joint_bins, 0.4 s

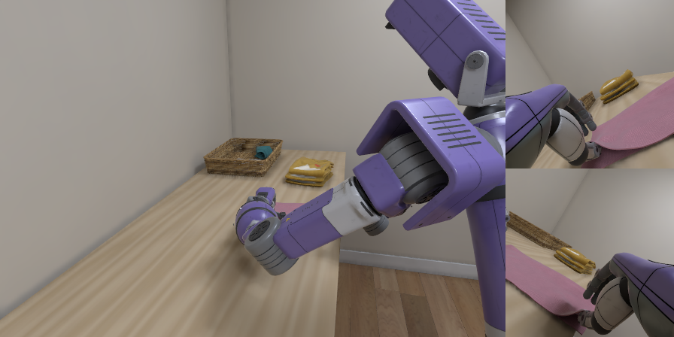R joints 104 7 -122 104 8 -114 135, 521 -12 831, 60 -16 -78, 71 -34 62, 19, tips 15 30 124, 21 64 125, 4 64 125, -13 63 121. L joints 66 38 -43 72 116 -17 -66, 680 172 830, 52 -38 -77, -65 41 -64, 19, tips 15 -30 124, 21 -64 125, 4 -64 125, -13 -63 122. Torso joints 394. Base. Camera -322 634 1333, 89 -35 -30, -37 -93 -3

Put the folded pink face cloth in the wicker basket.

127 124 128 129 130 124 129 48 128 128 128 128 128 128 128 128 128 128 128 128 124 132 131 133 129 127 127 50 128 128 128 128 129 128 128 128 128 128 128 128 128 128 128 128
